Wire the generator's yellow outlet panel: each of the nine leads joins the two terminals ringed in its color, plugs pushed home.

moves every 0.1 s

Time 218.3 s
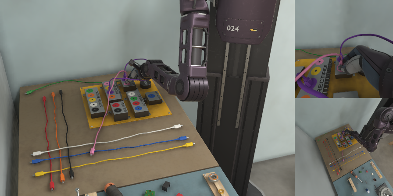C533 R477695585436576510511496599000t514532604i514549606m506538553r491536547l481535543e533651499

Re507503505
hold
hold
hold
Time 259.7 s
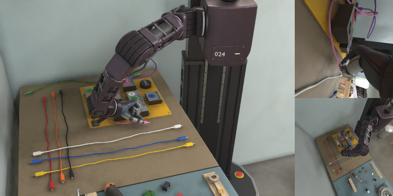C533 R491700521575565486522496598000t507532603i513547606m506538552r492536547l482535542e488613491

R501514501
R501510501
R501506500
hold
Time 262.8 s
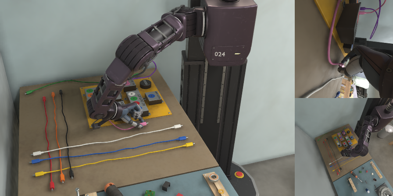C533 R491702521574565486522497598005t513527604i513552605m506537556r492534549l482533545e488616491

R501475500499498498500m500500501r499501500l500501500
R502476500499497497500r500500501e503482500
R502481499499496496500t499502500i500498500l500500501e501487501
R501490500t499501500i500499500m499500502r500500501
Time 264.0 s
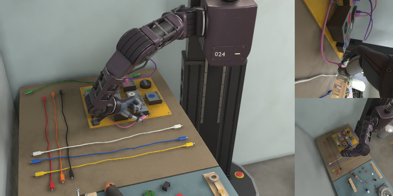C533 R491696521578561488517497598005t512527605i513553605m505536560r492534554l482533549e489612491

R496520502l500500501
R497518501e494516503
R499513501t500501500e494512503
R500509501e496508502
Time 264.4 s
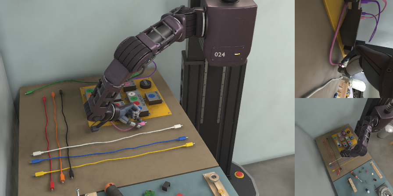C533 R489703521578561488517497598005t512527605i513553605m505536561r492534554l482533549e487618492

R501504500e499505500
R501502500e499503500
Re499501500
Rr500500501
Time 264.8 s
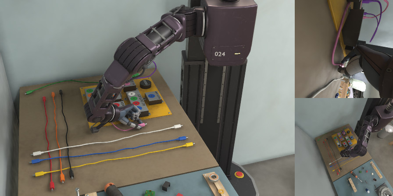C533 R489704521578562488517497598005t512527605i513553605m505536561r492534554l482533549e487619492

hold
Ri500499500
Rt500501500i500499500r500500499
Rt500499500i500501500
Rt500496500i500503500
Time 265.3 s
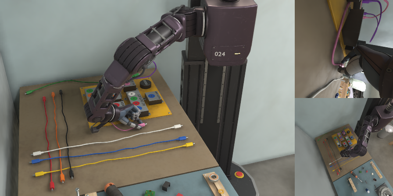C533 R489704521578562488517497598006t512526605i513553606m505536561r492534554l482533550e487619492

Rt500494500i500506500
Rt501493500i500507500r500500501
Ri500504500m500500501
hold
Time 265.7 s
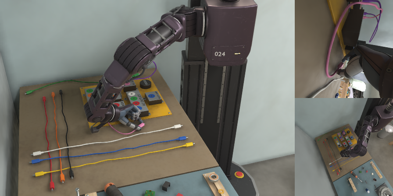C533 R489704521578562488517497598016t513519605i513560606m505536561r492534555l482533550e487619492

hold
Rt500500499
hold
hold
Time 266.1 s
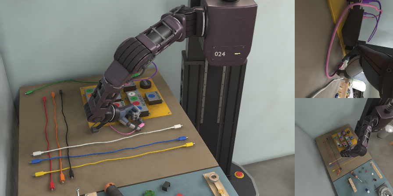C533 R489704521578562488517497598017t513519604i513560606m505536562r492534555l482533550e487619492

hold
Rt500500501
hold
hold
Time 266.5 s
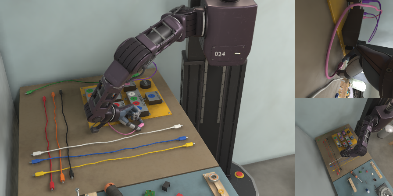C533 R489704521578562488517497598017t513519605i513560606m505536562r492534555l482533550e487619492

R501496501
R501492501
R501486501
R501483500
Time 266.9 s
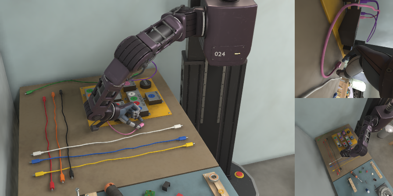C533 R489701521578562488517497598017t513519605i513560606m505536562r492534555l482533550e487617492

R501484500
R501488500e500489501
R501493501
hold
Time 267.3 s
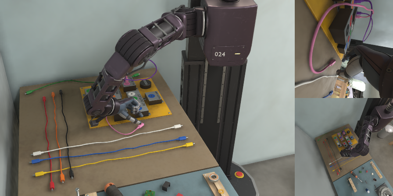C533 R489696521578562488517497598017t513519605i513560606m505536562r492534555l482533550e488612492

hold
hold
R501496500t500505500i500495500
R501491500t500509498i500492498
R501480500t500504500i500496500e502484501
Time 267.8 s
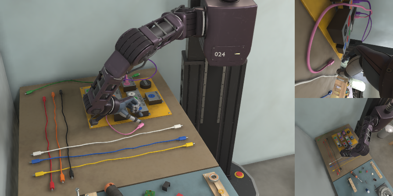C533 R489695521578562488517497598010t513523605i513555605m505536562r492534555l482533550e488611492

R501471500t501509498i501492498e501473504
R501466500t500498500i500502500e498465509
R501467501t499498500i499502500e495464513
R501474501t499496501e495471513
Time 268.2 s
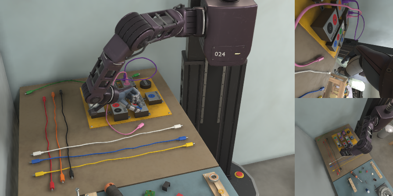C533 R489683521578562488517497598007t513525604i513554605m505536562r492534555l482533550e488599494

R501483501501499499500e496482509
R501492500e497492505
hold
hold
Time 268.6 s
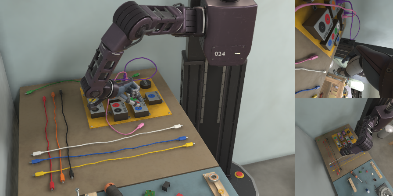C533 R489679521578561489516496599009t512524605i513554605m505536562r492534555l482533550e487594497

hold
R501497501
R501491501e500492500
R501482500e500483500
R501475500e500476500
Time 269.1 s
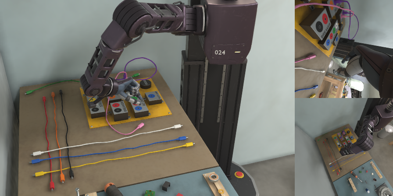C533 R489677521578561489516496599009t512524605i513554605m505536562r492534555l482533550e487591497

R501470501e501473500
R501471501e501473500
R501473501e500474500
R501478500e498478500
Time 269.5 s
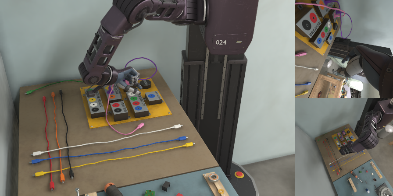C533 R489666521578561489517496599009t512524605i513554605m505536562r492534555l482533550e488580497

R501485500e497484500
R501493500
hold
hold
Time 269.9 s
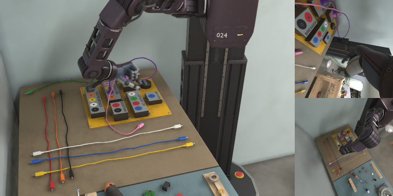C533 R489661521578561489516496599009t512524605i513554605m505536562r492534555l482533550e487576497

hold
hold
R501499501500499500500
R501500500500496500500
R501502499500491501500e511506490
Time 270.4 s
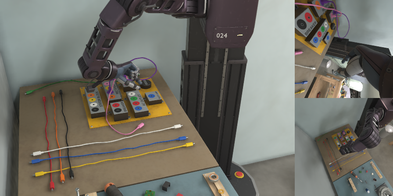C533 R489661521579561491515496599009t512524605i513554605m505536562r492534555l482533550e488576497

R501503499500487501500e521510483
R501503498500483500500e527513480
R501504498500480500500e530515480
R501504498500479500500e533515481
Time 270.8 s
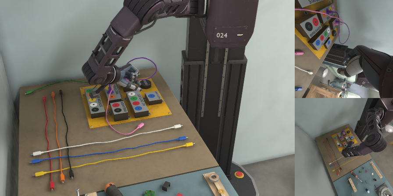C533 R489662520579561507494496600009t512524605i513554605m505536562r492534555l482533550e497580490

R501504498500479500500e533515483
R501504498500479500500e532512486
R502504498500480500500e533511488
R502504499500479501500e535513489
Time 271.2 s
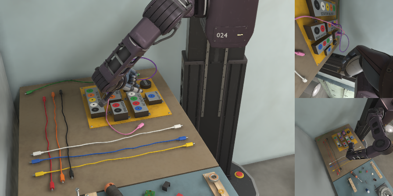C533 R489664520575561526469496595009t512524605i513554605m505536562r492534555l482533550e510586484

R502504499500480501500e537515490
R502505499500481500500e533514493
R502506499499485500500e528515495
R501507500500493500500e517515497
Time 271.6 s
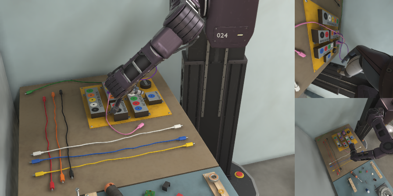C533 R489666520564561546444496583009t512524605i513554605m505536562r492534555l482533550e523591481

R500508500500502500500e503515498
R499510501500511500500
R498512502499515500500
R499515502499513500500
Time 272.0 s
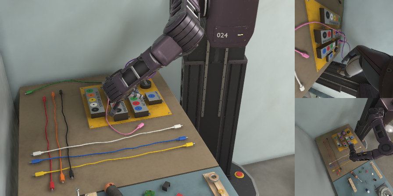C533 R489669520567561542450496586009t512524605i513554605m505536562r492534555l482533550e520596480

R501519501
R502523499500496500500
R502527499500488501500
R502529498499482501500
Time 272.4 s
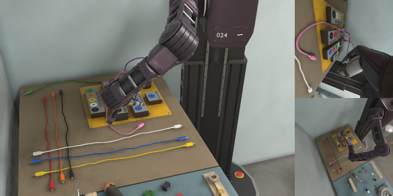C533 R489679520568561541451497587009t512524605i513554605m505536562r492534555l482533550e520604480

R502530499499481500500
R502528499500481500500
R502525499500483500500e515518502
R501518500499488500500e506508501
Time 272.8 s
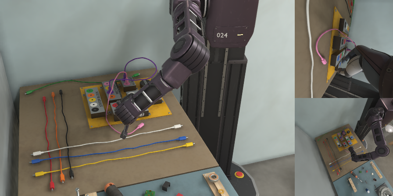C533 R489690519556561556431497572009t512524605i513554605m505536562r492534555l482533550e528613481

R501511500499493500500e499501500
hold
R501501501500499501500
R501499501
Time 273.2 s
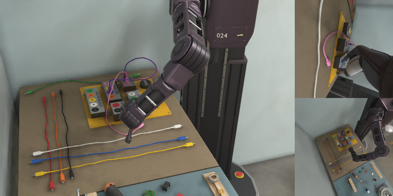C533 R489693519552562559427497568009t512524605i513554605m505536562r492534555l482533550e527614481

hold
hold
hold
R501504500500499500500
R502510500500498500500
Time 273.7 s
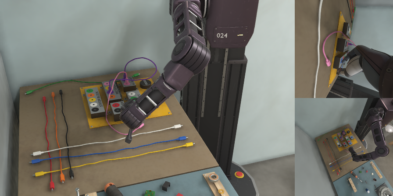C533 R489693519552562559426497567009t512524605i513554605m505536562r492534555l482533550e528614481

R503519500500496500500
R503524500500496500500
R502523500500497500500
R501517501499498500500e495512503
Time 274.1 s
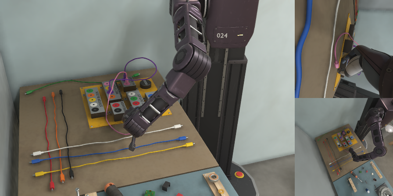C533 R489701519549561562423497564009t512524605i513554605m505536562r492534555l482533550e529621482

R501511501e495506502
R501506501
R501502500500500500500
hold
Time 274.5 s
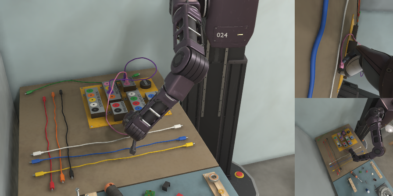C533 R489705519549562562423497563009t511524604i513554605m505536562r492534555l482533550e528623483

Rt502500500
hold
hold
R501501501t502505500i501496500
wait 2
R501502501t502505500i501495500
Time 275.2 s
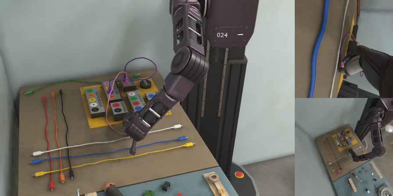C533 R489704519549562562423497563005t511528605i513554605m505536562r492534555l482533550e528623483

Rt501505500
Rt502505500i501494500
Rt502502499i501496499
Rt502512495i502486495m500500499r500500499
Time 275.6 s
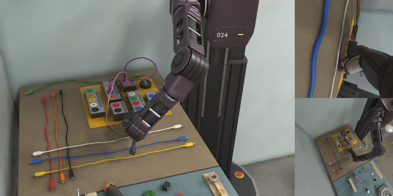C533 R489704519548561562423497563003t511529605i513553606m505536562r492534555l482533550e527623483

Rt504523490i505476489m500500497r500500498l500500498
Rt504528486i506470484
Ri506470484m500500497r500500498l501500498
Rt504525488i506471485m500500497r500500498l501501498
